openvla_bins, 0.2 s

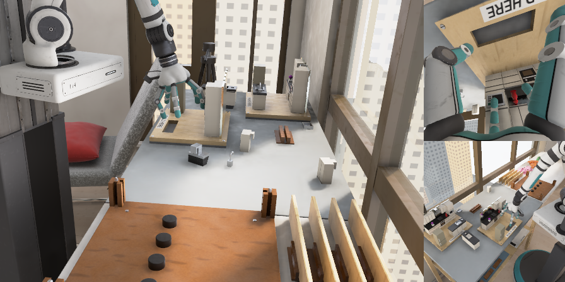R -94 -110 1411, 27 90 34, 93 -34 15, 123, tips 0 -70 147, 113 -37 129, 41 57 147, -41 56 147, -113 -36 129. Base. Camera 518, 4 -93 -37

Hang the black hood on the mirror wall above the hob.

131 128 128 128 128 128 200 128 128 128 128 128 128 128 128 128 128 128 128 128 128 128 128 128 128
